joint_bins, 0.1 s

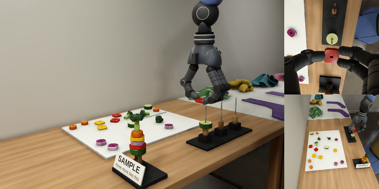R joints 126 33 -115 134 -67 17 26, 550 -116 149, 2 0 -100, -95 32 -2, 26, tips 0 -25 158, 15 23 159, -15 23 160. Torso joints 627. Camera 291 642 349, 52 -82 -21, -85 -53 -4

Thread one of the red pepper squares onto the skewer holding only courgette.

128 131 127 129 127 127 126 19 128 128 128 128 128 128 128 128 128 128
